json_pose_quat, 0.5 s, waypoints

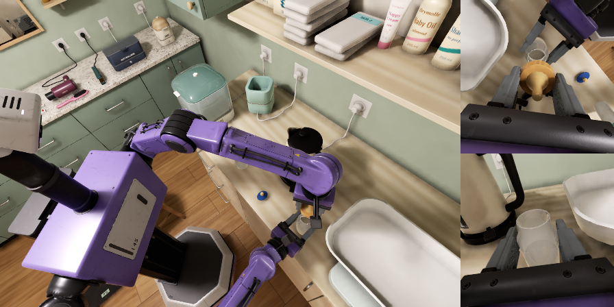R 629 115 84, 63 75 -17, 77 -64 0, 55. L 628 116 204, -1 0 -100, -98 21 1, 50. Camera 555 -155 878, -24 54 -81, 97 17 -18
{"right": {"position": [0.629, 0.115, 0.084], "rotation": [0.271, -0.693, -0.324, -0.584], "gripper": 0.055}, "left": {"position": [0.628, 0.116, 0.204], "rotation": [0.002, 0.630, -0.777, -0.004], "gripper": 0.050}}

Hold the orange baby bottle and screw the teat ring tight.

{"right": {"rotation": [0.271, -0.695, -0.324, -0.582], "gripper": 0.045}, "left": {"position": [0.628, 0.116, 0.153], "rotation": [0.002, 0.630, -0.777, -0.003], "gripper": 0.040}}
